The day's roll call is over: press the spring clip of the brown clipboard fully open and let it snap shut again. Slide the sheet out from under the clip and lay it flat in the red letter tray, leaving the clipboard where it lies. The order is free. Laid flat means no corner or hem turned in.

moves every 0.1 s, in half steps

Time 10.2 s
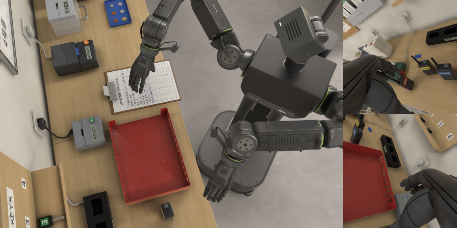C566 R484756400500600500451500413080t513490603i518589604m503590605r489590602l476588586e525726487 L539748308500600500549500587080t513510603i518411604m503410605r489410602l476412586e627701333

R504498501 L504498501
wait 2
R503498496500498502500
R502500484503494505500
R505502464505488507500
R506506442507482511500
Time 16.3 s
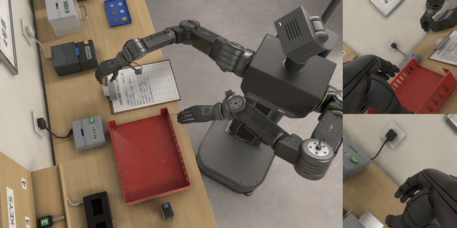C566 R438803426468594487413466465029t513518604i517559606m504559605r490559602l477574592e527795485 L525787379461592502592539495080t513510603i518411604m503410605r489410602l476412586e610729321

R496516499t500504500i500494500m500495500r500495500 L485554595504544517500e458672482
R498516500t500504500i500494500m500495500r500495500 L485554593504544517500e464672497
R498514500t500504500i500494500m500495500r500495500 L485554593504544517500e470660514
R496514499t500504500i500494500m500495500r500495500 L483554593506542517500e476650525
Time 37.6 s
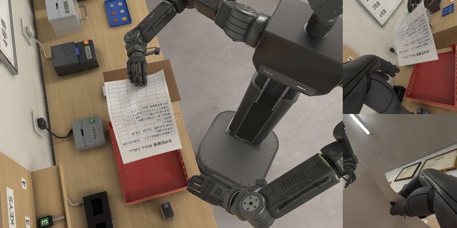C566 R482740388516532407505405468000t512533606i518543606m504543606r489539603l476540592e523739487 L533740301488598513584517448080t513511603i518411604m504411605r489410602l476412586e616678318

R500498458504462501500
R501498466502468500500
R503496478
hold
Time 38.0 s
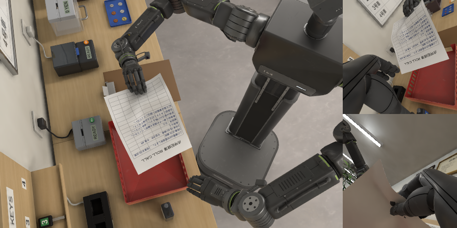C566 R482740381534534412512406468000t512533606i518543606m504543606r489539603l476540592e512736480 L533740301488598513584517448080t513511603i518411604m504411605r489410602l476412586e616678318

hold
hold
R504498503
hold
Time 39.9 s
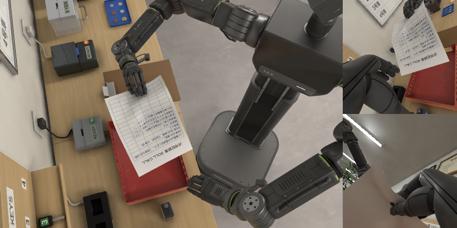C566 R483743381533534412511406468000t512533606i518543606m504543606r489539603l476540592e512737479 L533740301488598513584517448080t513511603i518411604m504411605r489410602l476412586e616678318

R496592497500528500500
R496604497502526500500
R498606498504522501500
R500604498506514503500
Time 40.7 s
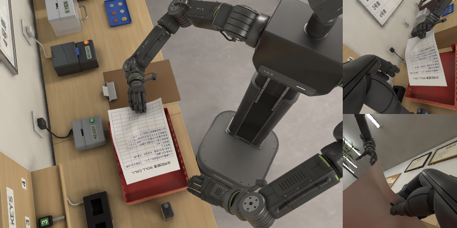C566 R481775380516538409507407463000t512533606i518543606m504543606r489539603l476540592e517751475 L533740301488598513584517448080t513511603i518411604m504411605r489410602l476412586e616678318

R504590501530500504500
R506588501533500507500
R506588501535500507500
R506586499537500507500
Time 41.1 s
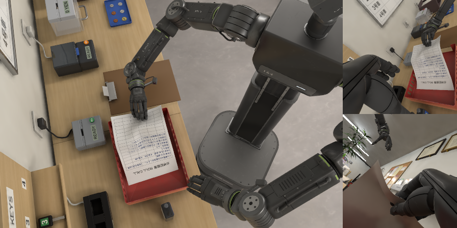C566 R481791380515552416509415448000t512533606i518544606m504543606r489539603l476540592e515752472 L533740301488598513584517448080t513511603i518411604m504411605r489410602l476412586e616678318

R506584499537502507500
R504574499533502507500
R504566501529500506500
R504558501523500505500
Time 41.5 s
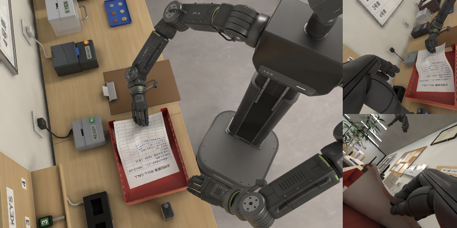C566 R481806380512568428511427432000t512533606i519544606m504543606r489539603l476540592e513752470 L533740301488598513584517448080t513511603i518411604m504411605r489410602l476412586e616678318

R504552501520500505500
R504548499518500505500
R504546501516500504500
R504540501514500502500
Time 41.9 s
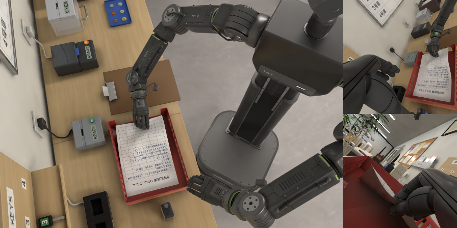C566 R481816380511577437513436424000t511533606i519544606m504544607r489539603l476540592e512753467 L533740301488598513584517448080t513511603i518411604m504411605r489410602l476412586e616678318

R504534501512500502500
R504522501
hold
hold
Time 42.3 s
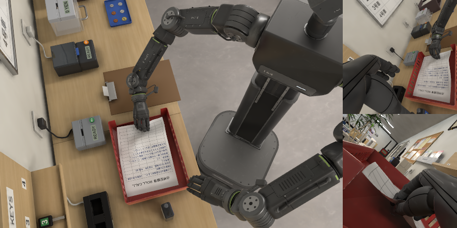C566 R481821380511580441513440421000t512533606i519544606m504544607r489539603l476540592e512754465 L533740301488598513584517448080t513511603i518411604m504411605r489410602l476412586e616678318

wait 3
R508498499
R510498497
R510498497t501505498i499497499m500499498r500502500l500502500
Rt501500499i499501500m500502499r500506499l500506500
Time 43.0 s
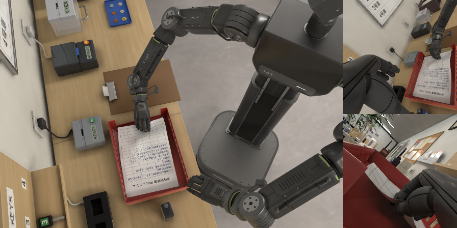C566 R482821379510580441514441421000t511533606i518544606m504544606r489539603l476540592e512754465 L533740301488598513584517448080t513511603i518411604m504411605r489410602l476412586e616678318

Rt501497499i499505500m500504499r500507500l500510500
Rt501497499i500506500m500504500r501507500l500507500
Rt501497499i500505499m500503500r500506500l500505500
Ri500502500
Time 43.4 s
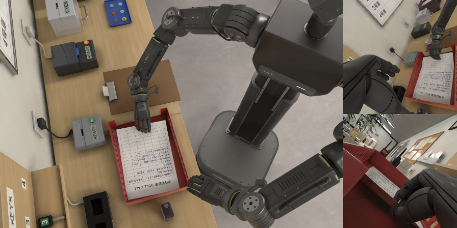C566 R483821379510580441513441421005t512531605i518549606m504548606r490547602l476549592e512754465 L533740301488598513584517448080t513511603i518411604m504411605r489410602l476412586e616678318

Rr500502500
Rt500497500i500502500m500503500r500503500l501503500
Rl501504500
hold
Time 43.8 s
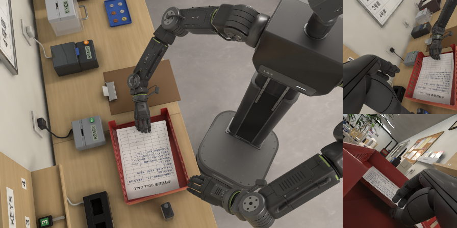C566 R483821379510580441513441421010t513528604i518550605m504551606r489551602l477552592e512754465 L533740301488598513584517448080t513511603i518411604m504411605r489410602l476412586e616678318

Ri500501500l500501500
Rt500498500i500503500m500502500r500503500l500502500
R504498503t500497500i500503500m500503500l500503500
R503498505l500502500
R501496510t500495500i500504500m500505500r500504500l500504500
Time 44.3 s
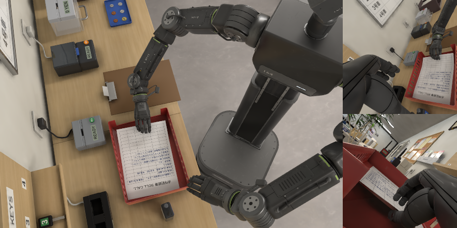C566 R483821380510580441513441421017t512525604i518554605m504554606r489555602l477556592e512754466 L533740301488598513584517448080t513511603i518411604m504411605r489410602l476412586e616678318

R498494514t500497500i500502500m500502500r500502500l500502500
R498490516t500496500i500504500m500503500r500504500l500504500
R497488518
R497486520t500497500i500503500m500503500r500503500l500503500
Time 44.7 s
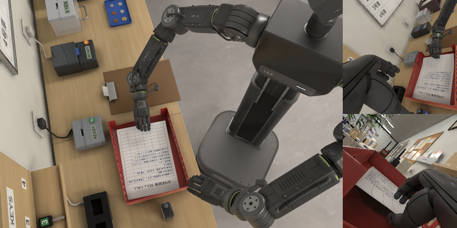C566 R482820382510580442513441421025t512520604i518558605m504558606r489559602l477560592e512753467 L533740301488598513584517448080t513511603i518411604m504411605r489410602l476412586e616678318

R497480522
R496472526t500497500i500503500m500503500r500503500l500503500
R496462530
R493450533502502500500t500496500i500504500m500504500r500504500l500504500
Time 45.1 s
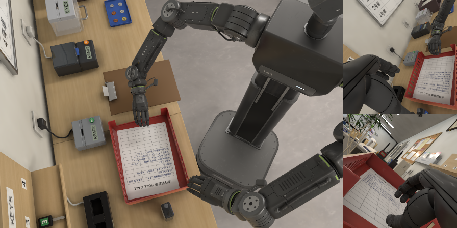C566 R481815387510580442513441421031t512518604i518561605m503561606r489562602l477563592e511749470 L533740301488598513584517448080t513511603i518411604m504411605r489410602l476412586e616678318

R493438537t500498500i500502500m500502500r500502500l500502500
R492430545502506500500t501495500i500504500m500505500r500504500l500504500
R490426555502510500500t501498500i500502500m500502500r500502500l500502500
R487424565502516500500t500494500i500505500m500505500r500505500l500505500e534446561
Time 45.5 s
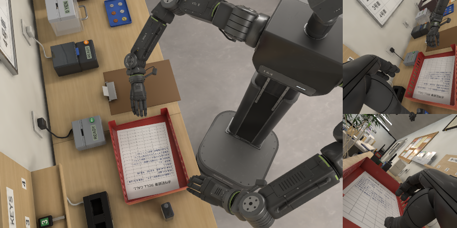C566 R479806393508581442511442419038t513514604i518565605m503565606r489565602l477567592e511738478 L533740301488598514584517448080t513511603i518411604m504411605r489410602l476412586e616678318

R484422572502520500500t500498500i500502500m500502500r500502500l500502500e555464566
R481422578504524501500t500494500i500506500m500506500r500506500l500505500e573478569
R481424580504526501500t500498500i500502500m500502500r500502500l500502500e578488562
R484432572504524501500t500495500i500505500m500505500r500505500l500505500e576500549
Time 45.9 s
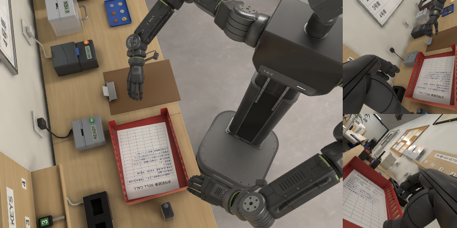C566 R475792407500583444499444417048t512509604i518570605m503570606r489570602l477572592e521733489 L533740301488598514584517448080t513511603i518411604m504411605r489410602l476412586e616678318

R488444559504520501500e568510536
R492464539e546512521
hold
hold
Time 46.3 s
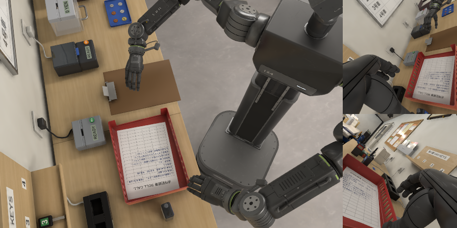C566 R473786413496584446494446416054t512506604i518573605m503573606r489573602l477575592e530734494 L533740301488598513584517448080t513511603i518411604m504411605r489410602l476412586e616678318

hold
hold
hold
hold
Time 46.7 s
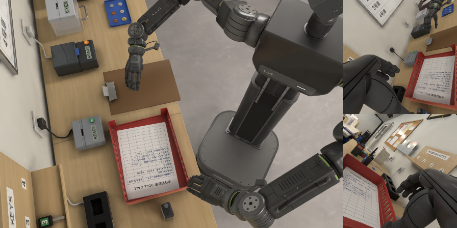C566 R473786413496584446494445416054t512506604i518573605m503573606r489573602l477575592e531734494 L533740301488598513584517448080t513511603i518411604m504411605r489410602l476412586e616678318

hold
hold
hold
hold
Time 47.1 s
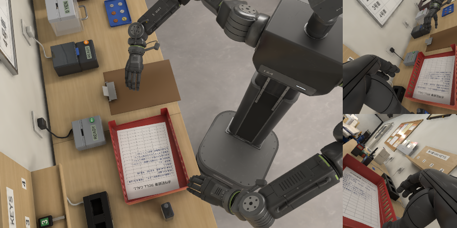C566 R473786413496584446494445416054t512506604i518573605m503573606r489573602l477575592e531734494 L533740301488598513584517448080t513511603i518411604m504411605r489410602l476412586e616678318

done
